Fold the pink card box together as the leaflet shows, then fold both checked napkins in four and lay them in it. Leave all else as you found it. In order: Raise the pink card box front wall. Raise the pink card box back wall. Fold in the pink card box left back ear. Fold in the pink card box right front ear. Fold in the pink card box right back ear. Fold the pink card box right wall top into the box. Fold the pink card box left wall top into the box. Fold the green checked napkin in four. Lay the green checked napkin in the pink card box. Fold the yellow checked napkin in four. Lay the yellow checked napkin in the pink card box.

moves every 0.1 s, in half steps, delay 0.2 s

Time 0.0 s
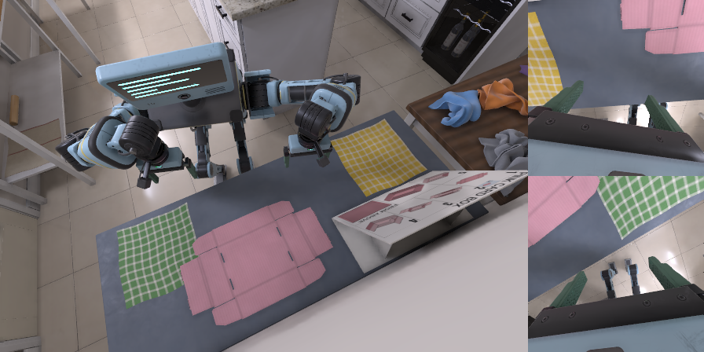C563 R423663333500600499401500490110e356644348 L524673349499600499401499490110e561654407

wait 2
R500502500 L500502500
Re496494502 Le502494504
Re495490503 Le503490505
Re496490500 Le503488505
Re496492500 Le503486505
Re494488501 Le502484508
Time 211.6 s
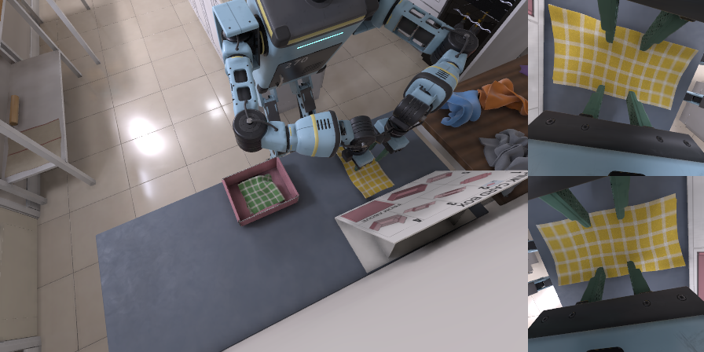C563 R571694359519598508540500408040e484639356 L590695368482598492461500592040e648640432

R504526503 L500526504
R503520501 L499520503
R501514502 L500512500
R500510500 L500510500e500498500
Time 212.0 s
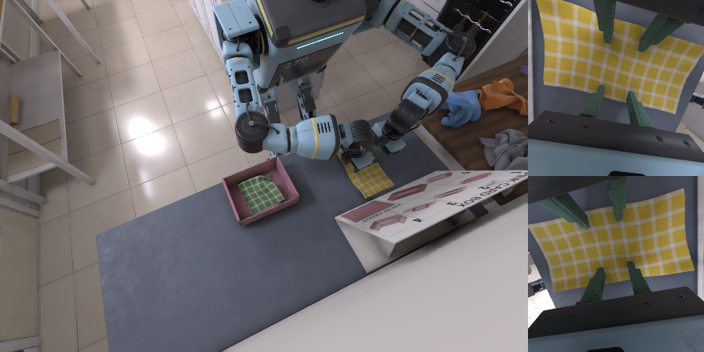C563 R572700360519598509540500408040e484642357 L590700369482598492460500592040e648643432

R500510500 L500510500
L500506500
hold
hold
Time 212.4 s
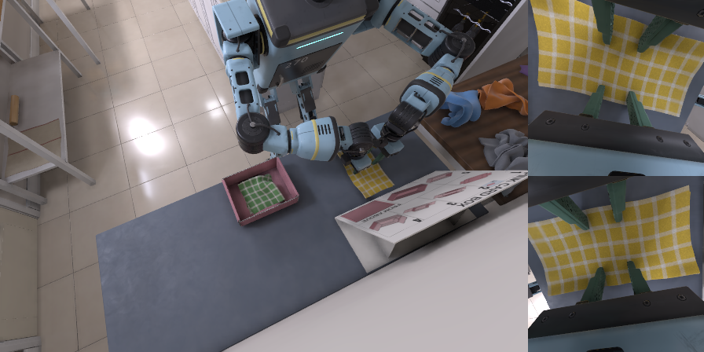C563 R572702360519598508540500408040e485643357 L590703369483598492460500592040e648643432

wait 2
R498504501500500500490 L500502500500500500490
R498504501500500500490 L500502500500500500490
R499504498501500502496 L500502500500500500503
R499504498501500502503
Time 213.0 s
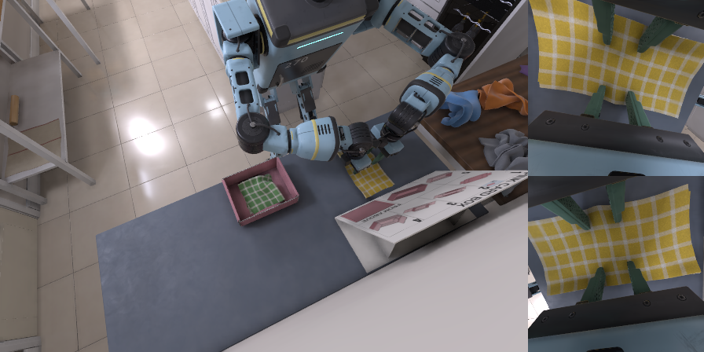C563 R572702360519598508540500408036e485643357 L590703369483598492460500592031e648643432

hold
R500504500500500500490 L500502500500500500490
R500504500500500500490 L500502500500500500490
R498504501500500500496
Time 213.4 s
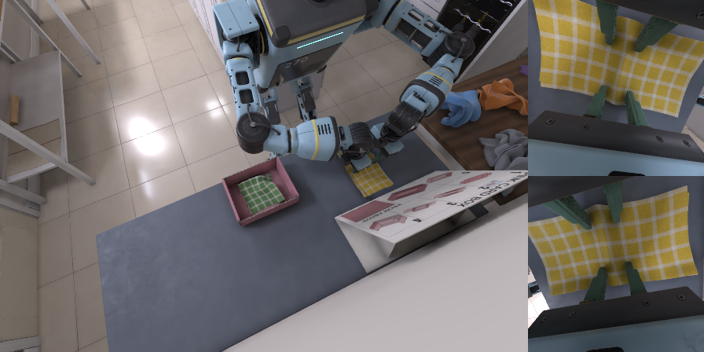C563 R572702360519598508540500408033e485643357 L590703369483598492460500592033e648643432

R498504501502500499503 L500502500500500500503
hold
hold
R499504498501500502490 L502502499500500500490
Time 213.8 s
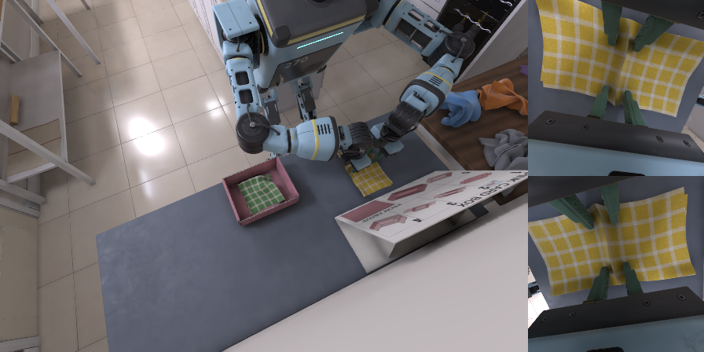C563 R572702360519598508540500408026e485643357 L590703369483598492460500592027e648643432

R499504498501500502490 L502502499500500500490
L500502500500500500496
R498504501500500500504 L500502500500500500503
hold
